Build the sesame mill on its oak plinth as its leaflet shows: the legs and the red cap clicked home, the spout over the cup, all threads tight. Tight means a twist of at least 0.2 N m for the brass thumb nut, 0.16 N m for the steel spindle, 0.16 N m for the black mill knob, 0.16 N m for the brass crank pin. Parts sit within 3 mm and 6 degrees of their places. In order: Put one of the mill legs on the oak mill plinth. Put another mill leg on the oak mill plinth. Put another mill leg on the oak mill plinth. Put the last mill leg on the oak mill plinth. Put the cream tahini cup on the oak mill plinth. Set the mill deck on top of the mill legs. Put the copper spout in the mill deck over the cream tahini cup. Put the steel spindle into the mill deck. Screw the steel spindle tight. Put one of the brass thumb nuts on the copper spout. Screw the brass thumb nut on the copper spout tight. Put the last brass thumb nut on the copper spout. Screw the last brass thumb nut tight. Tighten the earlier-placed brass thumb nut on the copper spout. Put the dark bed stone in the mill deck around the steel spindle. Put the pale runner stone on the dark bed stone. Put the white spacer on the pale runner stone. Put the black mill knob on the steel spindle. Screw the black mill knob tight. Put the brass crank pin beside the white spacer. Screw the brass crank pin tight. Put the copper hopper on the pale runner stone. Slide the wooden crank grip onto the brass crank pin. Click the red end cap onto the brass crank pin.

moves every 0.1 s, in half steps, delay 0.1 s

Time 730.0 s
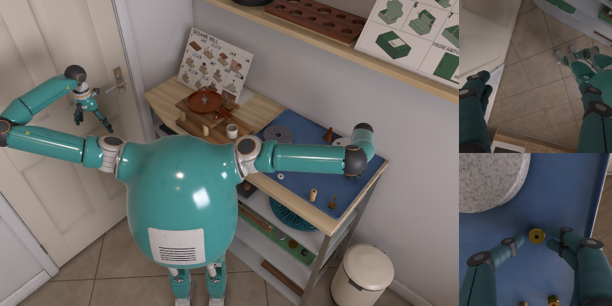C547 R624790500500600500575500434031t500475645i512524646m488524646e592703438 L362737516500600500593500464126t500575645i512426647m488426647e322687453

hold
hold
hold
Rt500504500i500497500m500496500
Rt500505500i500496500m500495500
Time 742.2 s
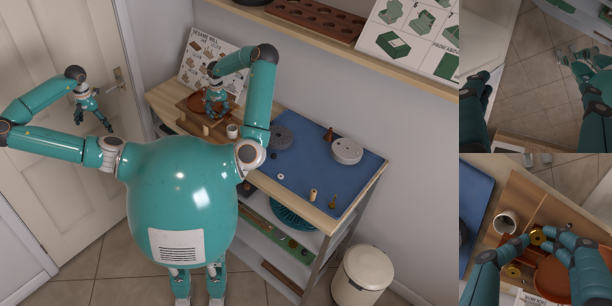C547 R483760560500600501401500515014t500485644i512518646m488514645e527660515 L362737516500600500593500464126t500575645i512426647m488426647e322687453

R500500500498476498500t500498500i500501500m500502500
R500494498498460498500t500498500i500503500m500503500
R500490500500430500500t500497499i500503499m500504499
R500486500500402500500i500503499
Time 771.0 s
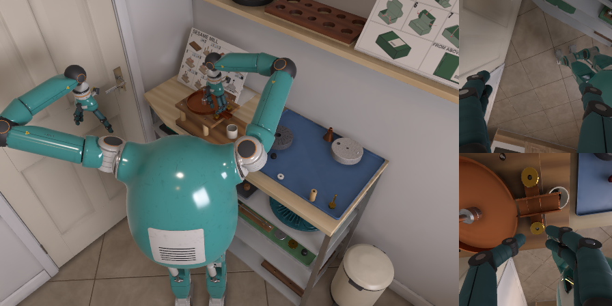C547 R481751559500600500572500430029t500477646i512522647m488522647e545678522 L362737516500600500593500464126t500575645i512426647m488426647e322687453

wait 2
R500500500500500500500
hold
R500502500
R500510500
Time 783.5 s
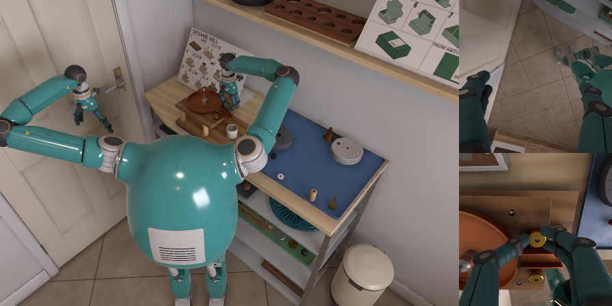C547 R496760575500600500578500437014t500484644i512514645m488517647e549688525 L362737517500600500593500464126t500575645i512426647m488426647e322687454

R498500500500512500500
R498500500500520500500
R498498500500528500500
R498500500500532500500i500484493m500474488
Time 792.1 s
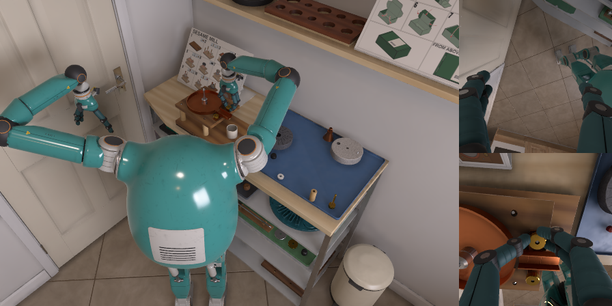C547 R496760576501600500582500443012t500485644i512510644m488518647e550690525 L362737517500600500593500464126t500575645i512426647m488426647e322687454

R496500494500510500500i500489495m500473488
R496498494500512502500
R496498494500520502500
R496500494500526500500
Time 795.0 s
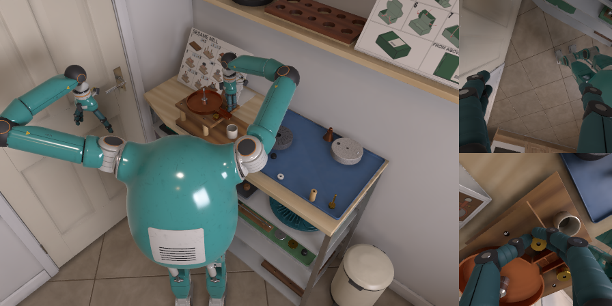C547 R497760576501600500528499404008t500487643i512503642m488521647e549688525 L362737516500600500593500464126t500575645i512426647m488426647e322687453

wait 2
Rt500521489i500505502m500470486
R496500498t500510495i500502501m500483494
R492498497502502502500t500499500i500500499m500499500
R490498495t500498500i500502500m500501500
Rt500497500i500504500m500502500
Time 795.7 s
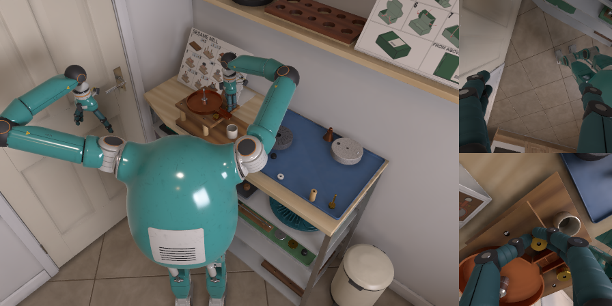C547 R497760576501600500528500404009t500486643i512503642m488522647e549688525 L362737517500600500593500464126t500575645i512426647m488426647e322687454

Rt500497500i500506501m500504500
Rt500495501i500515503m500504500
Rt500495501i500520504
Rt500495502i500523505m500503500
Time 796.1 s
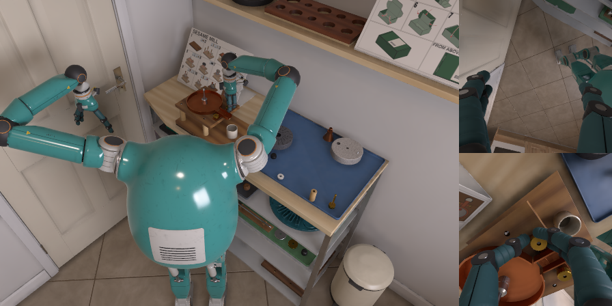C547 R497760576501600500527500404016t500482644i512506642m488525647e550688525 L362737517500600500593500464126t500575645i512426647m488426647e322687454

Ri500520503m500499499
Ri500507502
R496498498t500499500i500498500
R498494498t500499500i500494500m500501501
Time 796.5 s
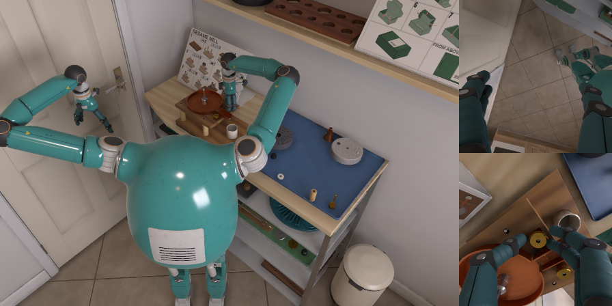C547 R496760576500600500527500404032t500477645i512529647m488524646e549687525 L362737516500600500593500464126t500575645i512426647m488426647e322687453

R498486498
R500478498
R500466500500494500500
R500456500500482500500m500499500
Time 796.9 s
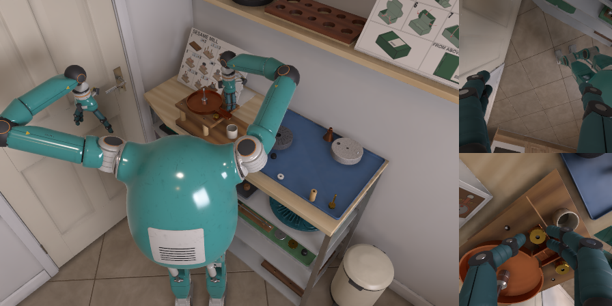C547 R496757575500600500527500404030t500477645i512523647m488524647e549686524 L362737516500600500593500464126t500575645i512426647m488426647e322687453

R498462500500464500500m500498500
R498478500500444500500
R500492500500430500500
R500498498500424500500
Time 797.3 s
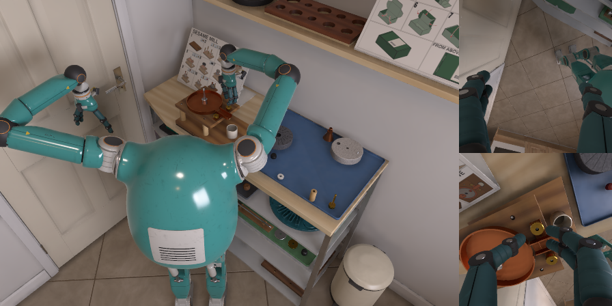C547 R495750575500600501551500414029t500477645i512523647m488523647e549685524 L362737516500600500593500464126t500575645i512426647m488426647e322687453

R498500498500422500500
R498502498500422500500e500506502
R500504498500426500500
R500508498500434500500
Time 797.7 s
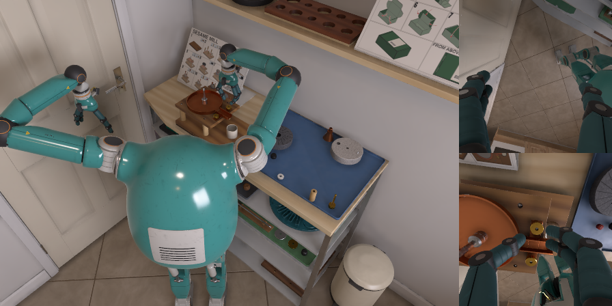C547 R495750575500600500589500455029t500477645i512523647m488523647e550687524 L362737516500600500593500464126t500575645i512426647m488426647e322687453

R500514500500450500500
R498514500500470500500
R500510500500486500500
hold
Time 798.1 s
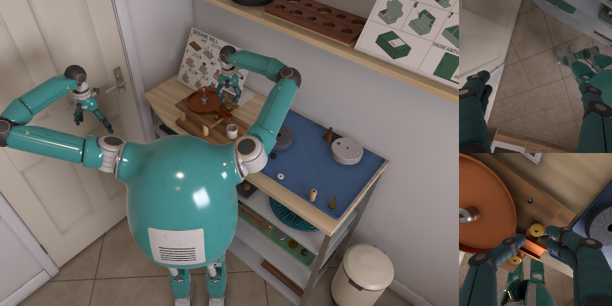C547 R495752575500600500600500491029t500477645i512523647m488523647e551689525 L362737516500600500593500464126t500575645i512426647m488426647e322687454

R500500500
hold
hold
R500506500
R500512500
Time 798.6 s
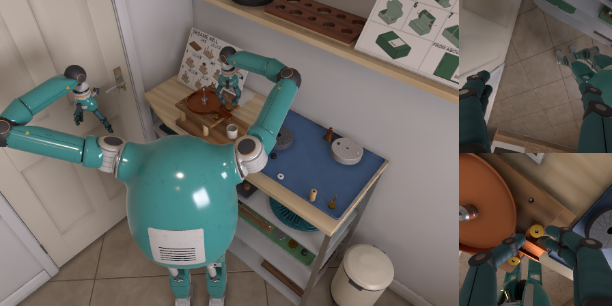C547 R495753575500600500600500493029t500477645i512523647m488523647e551690525 L362737516500600500593500464126t500575645i512426647m488426647e322687454

R500522500
R500532500
R500532500
R500522500
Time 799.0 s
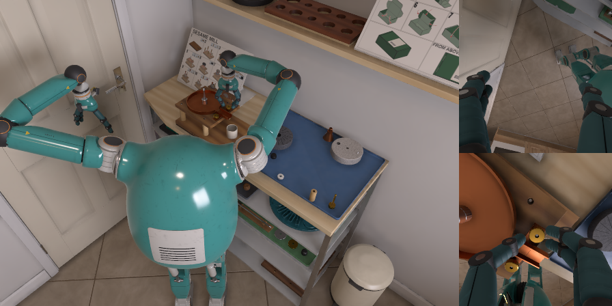C547 R495758575500600500600500493029t500477645i512523647m488523647e551692525 L362737516500600500593500464126t500575645i512426647m488426647e322687454

R500510500
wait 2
Rt500501500i500499500m500499500
Rt500505500i500495500m500495500
R500502500
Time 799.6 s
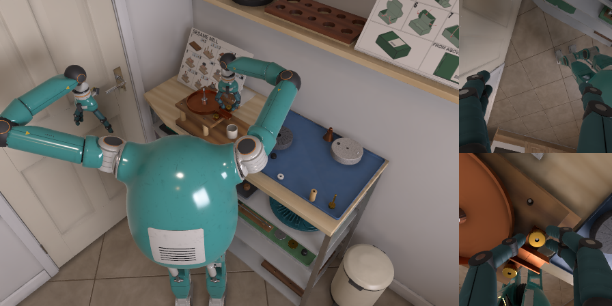C547 R495760575500600500600500493029t500477645i512523647m488522647e551693526 L362737516500600500593500464126t500575645i512426647m488426647e322687454

Rt500505500i500495500m500495500
Rt500505500i500495500m500494500
Rt500500499i500495500m500499500
Rt500499500i500498500
Rt500512495i500492497m500490496
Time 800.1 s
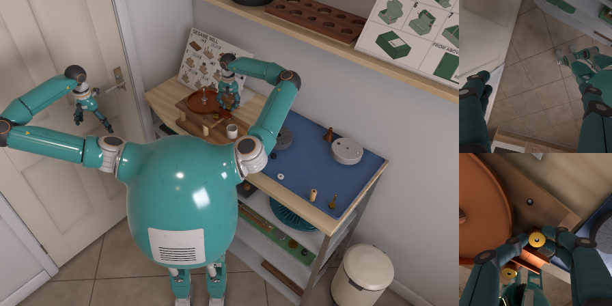C547 R495760575500600500600500493020t500481645i512517647m488519647e552693526 L362737516500600500593500464126t500575645i512426647m488426647e322687454

Rt500523490i500485493m500482492
Rm500482493
hold
R500498500500510500500t500520491i500486494
R500498500500522500500
R500498500500530500500t500521490i500485494m500482493
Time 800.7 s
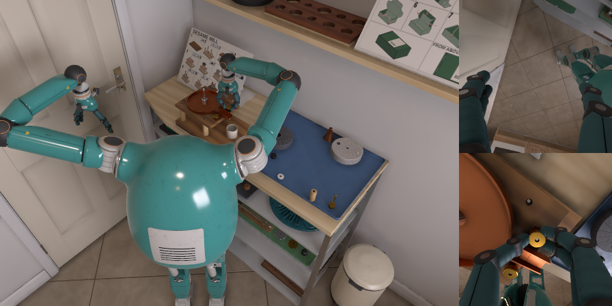C547 R495760575500600500599500488016t500483645i512515646m488517646e551693526 L362737516500600500593500464126t500575645i512426647m488426647e322687454

R500498500500534500500t500524488i500483493m500480492
R500498500500534500500t500526487i500481492m500478491
R500498500500532500500t500527486i500481492m500476490e496488498
R500498498500532500500
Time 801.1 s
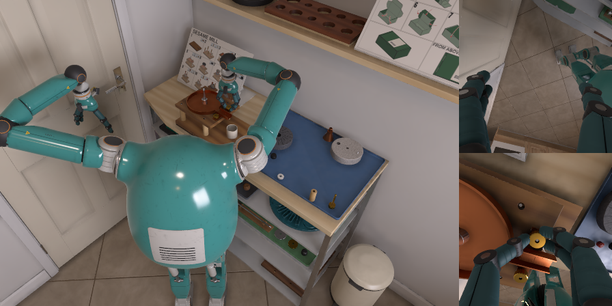C547 R495760575500600500594500465014t500484645i512513646m488517647e551693526 L362737517500600500593500464126t500575645i512426647m488426647e322687454

R500498498500534500500i500483492m500475489
R498498498500534500500
R498498498500534500500
R498498496500528500500i500486493m500474488
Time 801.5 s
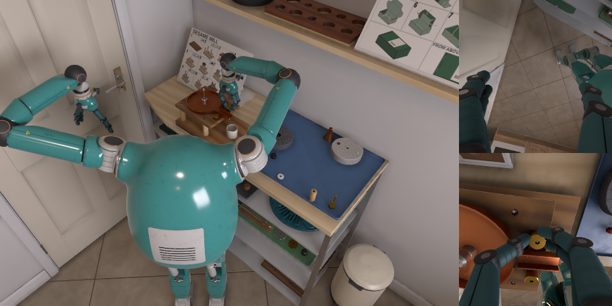C547 R496760576500600501582500443012t500485645i512510644m488519647e551691526 L362737517500600500593500464126t500575645i512426647m488426647e322687453

R496498494500518500500t500526486i500490495m500473488
R496498494500512500500
R494498494500512500500
R494498494500512502500i500492497m500471487
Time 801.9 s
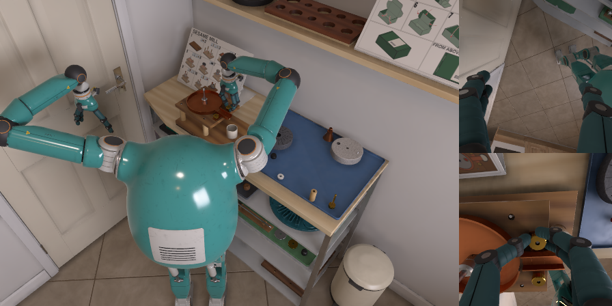C547 R496760576501600501574500433011t500485644i512508644m488519647e550691525 L362737517500600500593500464126t500575645i512426647m488426647e322687453

R494498494500510502500
R494498494498516500500
R494498494498526500500
R494498494500526500500
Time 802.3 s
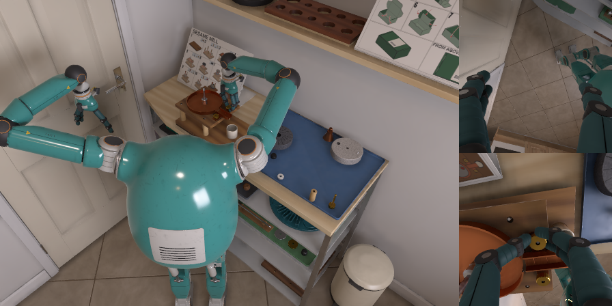C547 R496760576501600500566500425011t500486644i512507644m488520647e550690525 L362737517500600500593500464126t500575645i512426647m488426647e322687453

R494498494500520502500i500494497m500469486
R494498492500514502500
R492500493500512500500i500497498m500468485
R490500493500510500500i500501500
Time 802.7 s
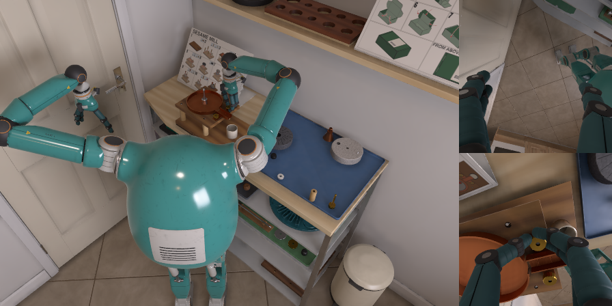C547 R497760576500600501555500417008t500486644i512503642m488520647e551690525 L362737517500600500593500464126t500575645i512426647m488426647e322687454

R490498493500510502500
R492500493500516502500i500502501m500467484
R492500495500526500500
R492498495500532500500i500503502
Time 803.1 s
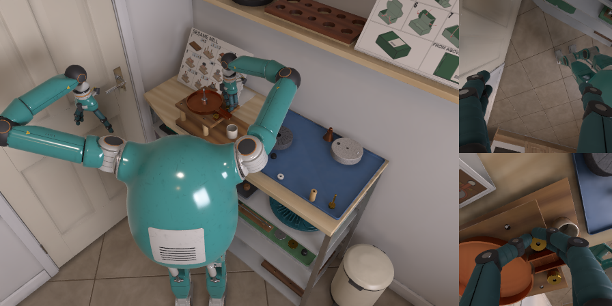C547 R497760576501600501546500411008t500487644i512503642m488521647e550690525 L362737517500600500593500464126t500575645i512426647m488426647e322687454

R492498495500532502500
R490500495500524502500e496490498
R496500498500492500500
Rt500522488i500491494m500468485
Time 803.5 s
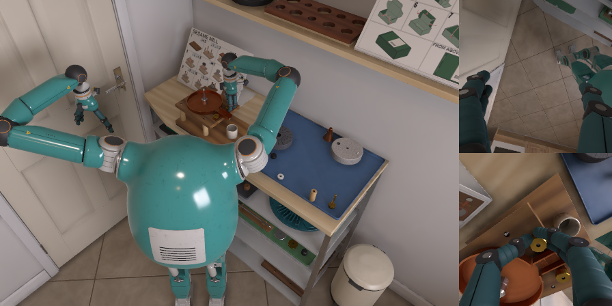C547 R498760576502600500530500404009t500487644i512505643m488522648e550688525 L363737517500600500593500464126t500575645i512426647m488426647e322687454

hold
Ri500491495m500467484
hold
R500500500500500500500t500521489i500499500m500468485
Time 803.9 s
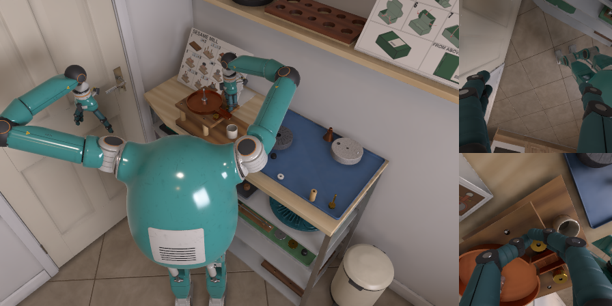C547 R497760576502600500536500407005t500488644i512497638m488521647e550688525 L362737516500600500593500464126t500575645i512426647m488426647e322687453

hold
hold
hold
R498500498500494500500t500515493m500476491
R496498498502488500500t500504498m500493498
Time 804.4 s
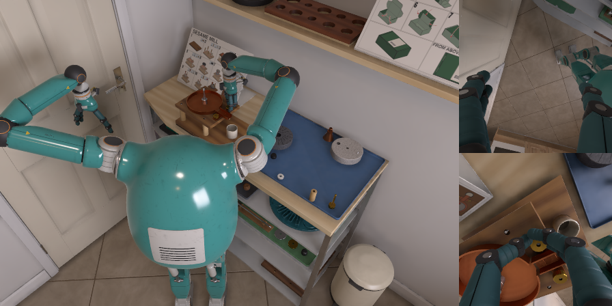C547 R497760576502600500536499407005t500488644i512497639m488521647e550689525 L362737516500600500593500464126t500575645i512426647m488426647e322687453

R494496498502476502500t500499500i500501500m500501500
R492492497500462502500t500498500i500503500m500502500
R492488495500442500500t500497500i500504501m500503500
R492486495500426500500t500497500i500507502m500504500
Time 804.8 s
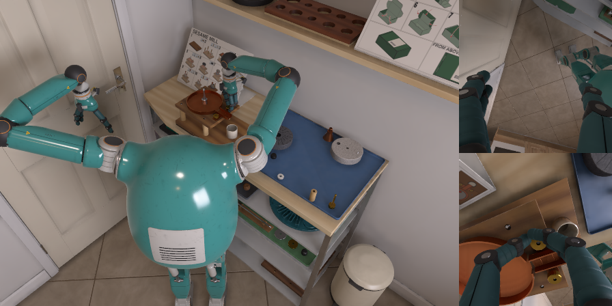C547 R497760576501600501551500414009t500485644i512498639m488523648e550689525 L362737517500600500593500464126t500575645i512426647m488426647e322687454

R496490494500416500500t500494500i500516505m500503499
R496496494498414500500t500494501i500518506m500499499
R498500496498416500500t500495501i500516505m500497499e502508502
R498504498500422500500i500511504
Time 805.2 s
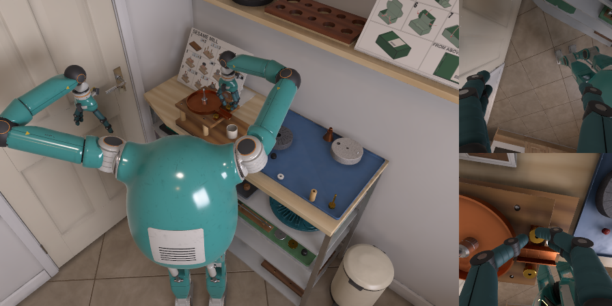C547 R495758575501600501590500457022t500479644i512511643m488526647e551691525 L362737516500600500593500464126t500575645i512426647m488426647e322687453

R500510500500450500500i500509503
R502518500i500508503
R502520502i500509503m500499500
R502520502t500499500i500510504
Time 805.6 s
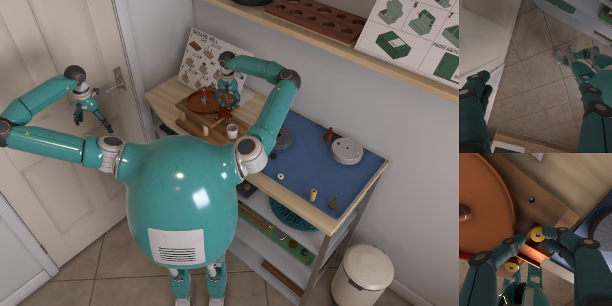C547 R495758574500600501600500493026t500477645i512517644m488524647e551692525 L362737516500600500593500464126t500575645i512426647m488426647e322687454

Ri500511505
Ri500512505
Ri500513506
R504518502498500502500i500514506
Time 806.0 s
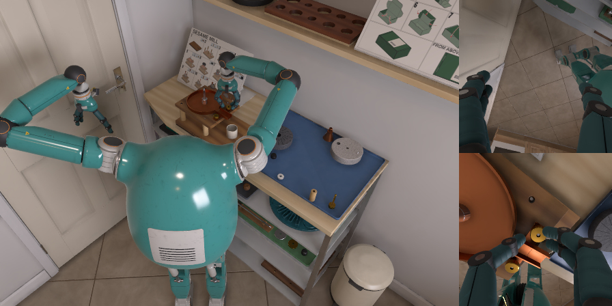C547 R495758574501600501600499493027t500476645i512518643m488523647e551692526 L362737516500600500593500464126t500575645i512426647m488426647e322687454

hold
R504516504i500514506
Ri500515506
R504512504i500516506
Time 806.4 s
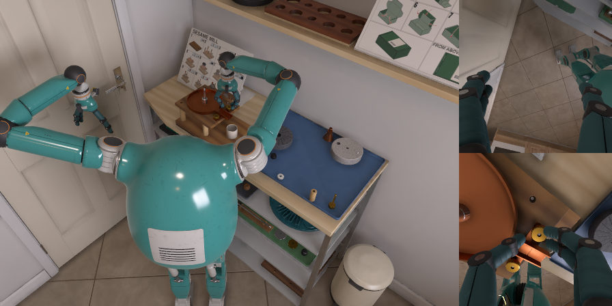C547 R494758574500600501600500494028t500476645i512519645m488523647e551692526 L362737516500600500593500464126t500575645i512426647m488426647e322687454

R506508504i500516506
R506500504i500517505
R508488503i500517505
R502466502i500499499
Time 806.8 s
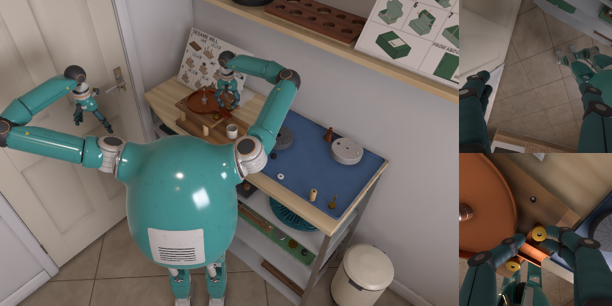C547 R495757574500600500600500494033t500476645i512529650m488523647e551692526 L362737516500600500593500464126t500575645i512426647m488426647e322687454

R498462498i500490496
R498478498i500488496
R500496502500502500500
R500508502
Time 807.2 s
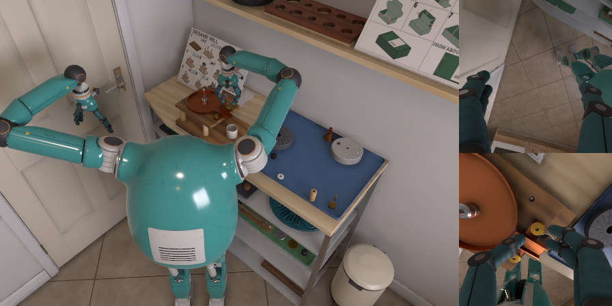C547 R495751574500600501600500493031t500476645i512526648m488523647e551690525 L362737516500600500593500464126t500575645i512426647m488426647e322687453

R500510500
hold
R500502500
hold
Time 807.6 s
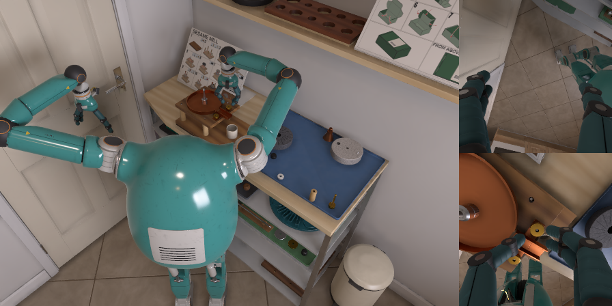C547 R495752575500600501600500492030t500476645i512523647m488523647e551690525 L362737516500600500593500464126t500575645i512426647m488426647e322687453

hold
R500502500
hold
R500502500
R500502500
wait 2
R500508500
R500518500
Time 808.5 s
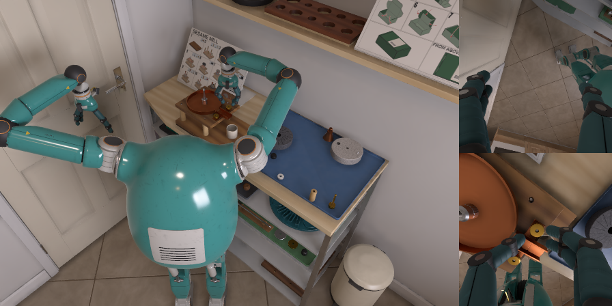C547 R495753575500600501600500492030t500476645i512523647m488523647e551690525 L362737516500600500593500464126t500575645i512426647m488426647e322687453

R500528500
R500532500
R500528500
R500520500
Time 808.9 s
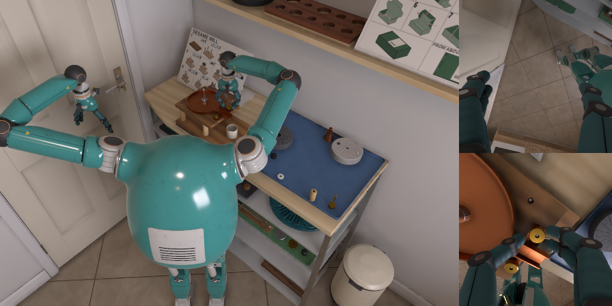C547 R495759575500600500600500492030t500476645i512523647m488523647e552692525 L362737516500600500593500464126t500575645i512426647m488426647e322687453

hold
hold
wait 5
Rt500504500i500494500m500495500
hold
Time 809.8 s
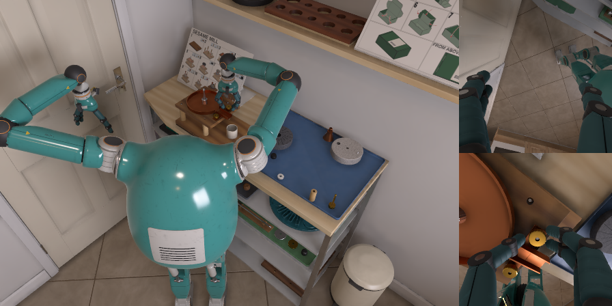C547 R495760575500600501600500492030t500476645i512523647m488523647e552694526 L362737516500600500593500464126t500575645i512426647m488426647e322687453

Rt500504500i500494500m500495500
Rt500504500i500494500m500495500
Rt500504501i500499500m500499500
Rt500504500
Rt500505498i500494498m500495498
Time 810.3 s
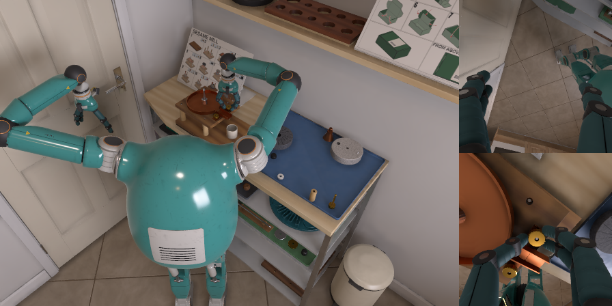C547 R495760575500600501600500492019t500482646i512519647m488519647e552694526 L362737516500600500593500464126t500575645i512426647m488426647e322687453

Rt500515493i500484494m500485495
Rt500524487i500476490m500477491
Rt500526486i500475489m500477490
R500498502500506500500t500527486m500477490e496492498
R500498502500520500500m500478490
R498498502500530500500i500476489
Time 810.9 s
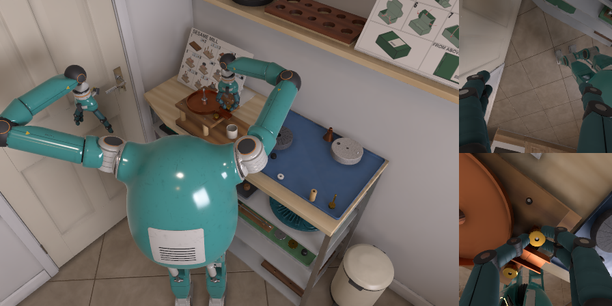C547 R495760575500600500599500489015t500484645i512516647m488515646e552693526 L362737516500600500593500464126t500575645i512426647m488426647e322687453

R500498502500534500500
R500498502500534500500
R500500500500534500500
R498500500500528500500
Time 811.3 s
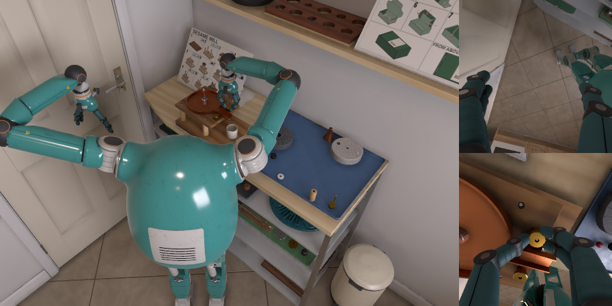C547 R495760575500600500594500465014t500484645i512514646m488516646e551692526 L362737517500600500593500464126t500575645i512426647m488426647e322687454

R498498498500520500500i500480491
R498498498500514500500
R498500498500512502500
R498500498500510502500m500475489
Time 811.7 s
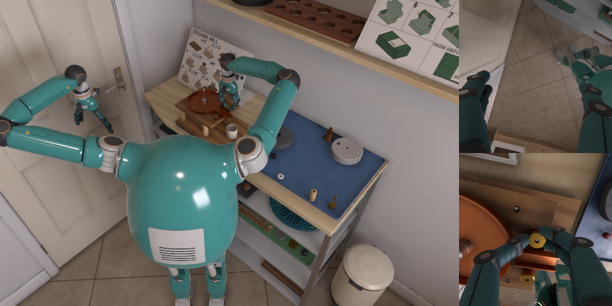C547 R495760575500600501588500453014t500484645i512513646m488517647e551692526 L362737517500600500593500464126t500575645i512426647m488426647e322687454

R498498498500510500500
R498500498500512500500
R496500498500512500500
R496498496500512500500
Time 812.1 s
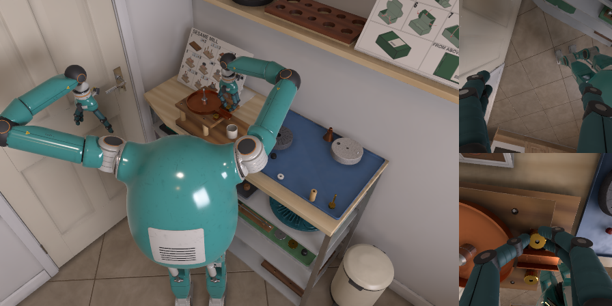C547 R496760576500600501584500446014t500484645i512511646m488518647e551692525 L362737517500600500593500464126t500575645i512426647m488426647e322687454

R496498496500512500500t500526486i500484492m500473488
R496500494500510500500
R494500494500510502500i500487494
R494500494500516502500
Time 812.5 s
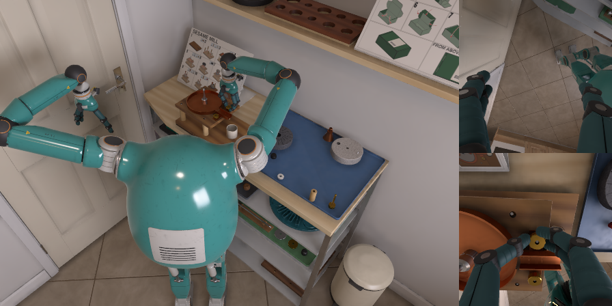C547 R496760576501600501579500439012t500485644i512509645m488518647e551691525 L362737517500600500593500464126t500575645i512426647m488426647e322687454

R494500494498524500500
R494498494498530500500
R494498494500532500500i500490495m500471487e496488498
R494498494500528502500
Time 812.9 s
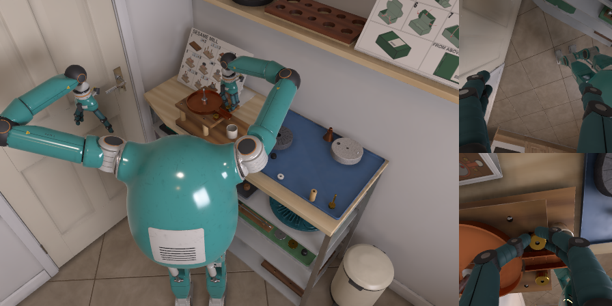C547 R496760576501600500567500425011t500485644i512507644m488519647e550691525 L362737517500600500593500464126t500575645i512426647m488426647e322687454

R492498495500520502500i500492496m500470486
R492500495500514500500i500494497m500469486
R492500495500512500500
R490498495500510500500i500496498m500468485
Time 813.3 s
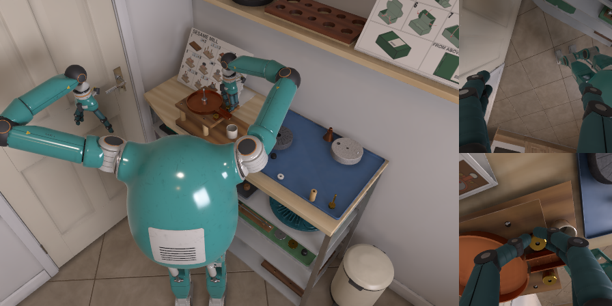C547 R497760576501600501555500417010t500486644i512504643m488520647e550690525 L362737517500600500593500464126t500575645i512426647m488426647e322687454

R490500495500510502500
R490500495500516502500i500498500
R490498495500524502500
R492498495500530500500
